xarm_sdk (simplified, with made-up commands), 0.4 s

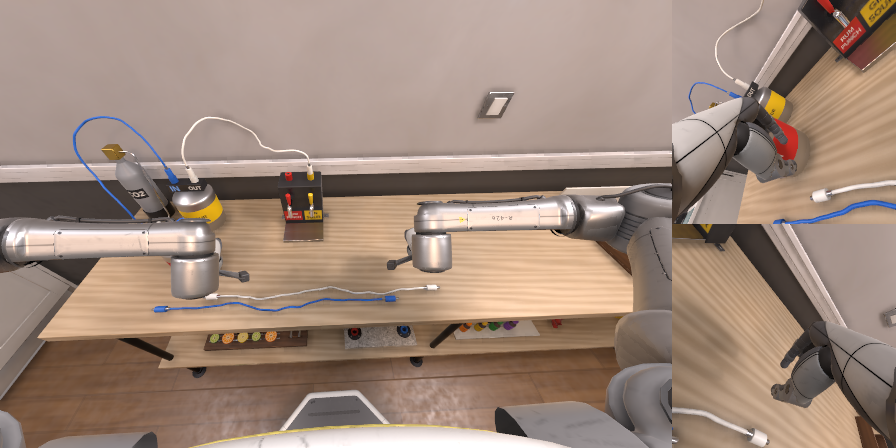R 518 -268 94, 6 -30 -95, 99 -6 8, 17, tips 15 28 134, 16 74 135, 7 47 80, -11 44 71. L 496 322 121, 13 35 -93, -96 -18 -20, 16, tips 15 -28 134, 17 -74 136, 7 -47 80, -11 -43 71. Base. Camera 135 -4 664, 68 -4 -73, -5 -100 0
right.set_servo_cartesian([518.4, -267.5, 93.6, 174.9, 17.0, 85.2])
right.set_gripper_position(136)
right.move_thumb(14.8, 27.6, 134.1)
right.move_index(16.5, 74.1, 135.4)
right.move_middle(7.1, 46.7, 79.8)
right.move_ring(-11.1, 43.6, 71.1)
left.set_servo_cartesian([496.4, 322.2, 121.0, -167.7, 18.5, -75.2])
left.set_gripper_position(133)
left.move_thumb(14.8, -28.0, 134.4)
left.move_index(16.6, -74.0, 135.6)
left.move_middle(7.0, -46.7, 79.8)
left.move_ring(-10.8, -43.2, 71.3)
base.move(0.0, 0.0, 0.0)

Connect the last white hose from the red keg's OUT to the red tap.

right.set_servo_cartesian([461.7, -300.3, 63.1, 176.0, 31.1, 86.6])
right.move_thumb(14.9, 27.5, 134.1)
right.move_index(16.4, 73.9, 135.3)
right.move_middle(7.1, 46.8, 79.9)
right.move_ring(-11.1, 43.4, 70.5)
left.set_servo_cartesian([462.3, 337.7, 69.6, -173.5, 31.3, -84.9])
left.set_gripper_position(129)
left.move_thumb(15.0, -28.0, 134.4)
left.move_index(16.4, -74.1, 135.9)
left.move_middle(7.0, -46.8, 80.0)
left.move_ring(-10.8, -43.2, 71.4)
base.move(0.1, 0.1, 0.0)
